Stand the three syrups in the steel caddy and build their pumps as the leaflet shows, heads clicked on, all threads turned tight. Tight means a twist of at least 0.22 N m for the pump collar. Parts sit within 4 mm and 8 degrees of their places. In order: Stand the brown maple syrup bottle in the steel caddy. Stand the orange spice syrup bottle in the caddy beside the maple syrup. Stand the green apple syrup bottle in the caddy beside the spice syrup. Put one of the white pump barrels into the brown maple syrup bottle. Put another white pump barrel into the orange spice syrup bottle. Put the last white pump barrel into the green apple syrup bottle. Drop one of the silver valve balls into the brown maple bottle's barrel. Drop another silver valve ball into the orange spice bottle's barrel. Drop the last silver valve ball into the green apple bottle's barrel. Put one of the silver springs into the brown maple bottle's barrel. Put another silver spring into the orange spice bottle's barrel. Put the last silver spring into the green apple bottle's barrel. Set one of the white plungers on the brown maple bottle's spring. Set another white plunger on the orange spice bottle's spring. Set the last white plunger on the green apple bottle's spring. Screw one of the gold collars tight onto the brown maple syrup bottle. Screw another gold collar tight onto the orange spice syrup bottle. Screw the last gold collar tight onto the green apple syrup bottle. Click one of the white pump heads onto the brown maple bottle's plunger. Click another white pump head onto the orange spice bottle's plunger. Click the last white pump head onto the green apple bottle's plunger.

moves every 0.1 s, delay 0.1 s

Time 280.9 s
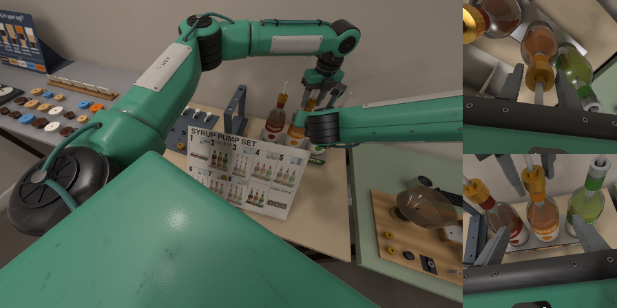C556 R568600358526559576594500467090e613515267 L573603378500600500595500532045e482545364 E535554

hold
hold
L499499498500500500500
hold
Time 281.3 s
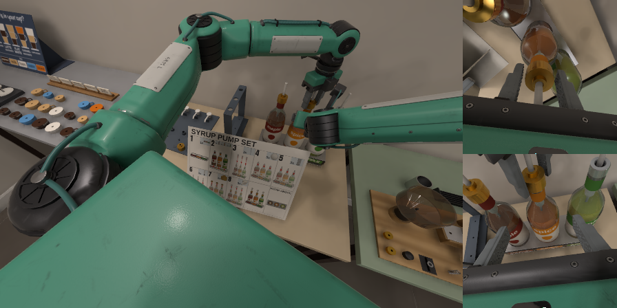C555 R568601358526559576594500467090e613515267 L573603378500600500591500541045e481545364 E535554

hold
L500499499500500500460
L500499499500500500460
L500499499500500500460
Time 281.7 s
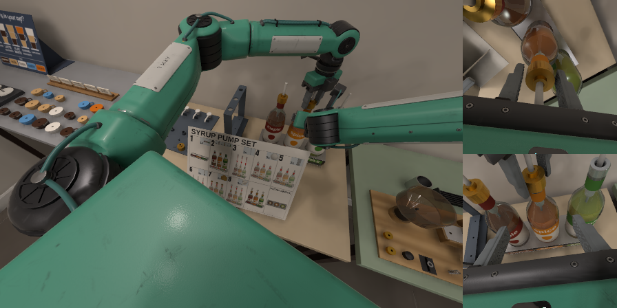C555 R568601358526559576594500467090e613515267 L573603378500600500591500541037e482545364 E535554

L500499499500500500490
L500499499500504500490
L500499499500524500490
L500500499501546500500e502503499
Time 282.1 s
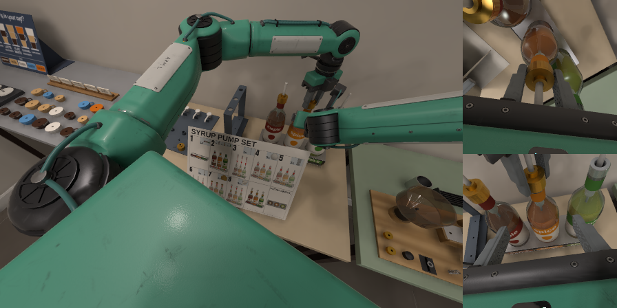C555 R568601358526559576594500467090e613515267 L573603378500600500596500527036e482545364 E535554

L500500499501555499500
L500500499501556499500
L500500499501557499500e503505500
L500500499501558499500
